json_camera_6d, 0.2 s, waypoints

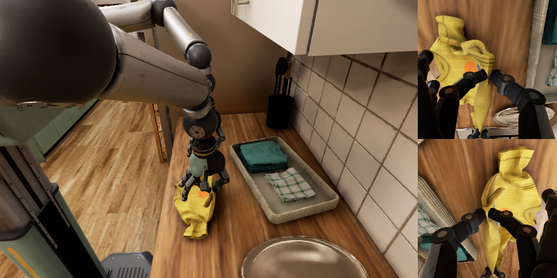R 8 140 636, 12 76 64, -99 10 6, 1, tips 0 -11 145, 23 78 145, 0 7 147, -23 89 140. L 8 33 802, 11 89 45, 99 -10 -4, 0, tips 0 12 145, 23 -77 145, 0 -6 147, -23 -77 145. Base. Camera 1524, -4 -83 -55
{"right": {"position": [0.008, 0.140, 0.636], "rotation": [0.020, 0.641, -0.767, -0.993, 0.102, 0.059], "gripper": 0.001, "thumb": [0.000, -0.011, 0.145], "index": [0.023, 0.078, 0.145], "middle": [0.000, 0.007, 0.147], "ring": [-0.023, 0.089, 0.140]}, "left": {"position": [0.008, 0.033, 0.802], "rotation": [-0.006, -0.450, 0.893, 0.994, -0.100, -0.044], "gripper": 0.000, "thumb": [0.000, 0.012, 0.145], "index": [0.023, -0.077, 0.145], "middle": [0.000, -0.006, 0.147], "ring": [-0.023, -0.077, 0.145]}, "base": [0.000, 0.000, 0.000]}

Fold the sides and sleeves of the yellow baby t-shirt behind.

{"right": {"position": [0.032, 0.154, 0.645], "rotation": [0.022, 0.646, -0.763, -0.991, 0.116, 0.069], "gripper": 0.000, "thumb": [0.000, 0.002, 0.139], "index": [0.023, 0.078, 0.145], "middle": [0.000, -0.013, 0.136], "ring": [-0.023, 0.089, 0.140]}, "left": {"position": [0.031, 0.046, 0.811], "rotation": [-0.002, -0.449, 0.893, 0.992, -0.112, -0.054], "gripper": 0.000, "thumb": [0.000, -0.002, 0.139], "index": [0.023, -0.077, 0.145], "middle": [0.000, 0.014, 0.136], "ring": [-0.023, -0.077, 0.145]}, "base": [0.000, 0.000, 0.000]}
